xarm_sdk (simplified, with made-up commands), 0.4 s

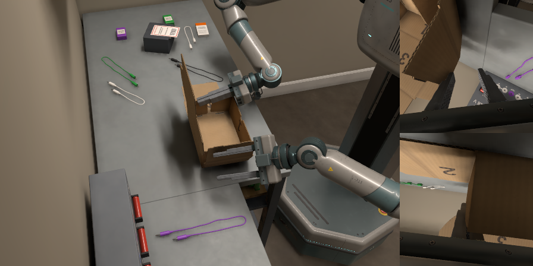R 609 -291 73, 90 -31 -30, 32 95 0, 2. L 721 9 116, 68 -59 -45, 25 75 -61, 55. Base. Camera 1104 540 983, -34 -58 -74, -86 50 1
right.set_servo_cartesian([608.6, -290.7, 73.4, 179.4, 72.6, 160.5])
right.set_gripper_position(12)
left.set_servo_cartesian([720.6, 9.3, 116.0, -126.2, 40.9, -156.4])
left.set_gripper_position(363)
base.move(0.0, 0.0, 0.0)

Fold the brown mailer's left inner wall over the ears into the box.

right.set_servo_cartesian([609.0, -290.1, 66.7, 180.6, 71.6, 162.3])
right.set_gripper_position(3)
left.set_servo_cartesian([692.9, -75.0, 97.6, -124.0, 39.4, -155.1])
base.move(0.0, 0.1, 0.0)
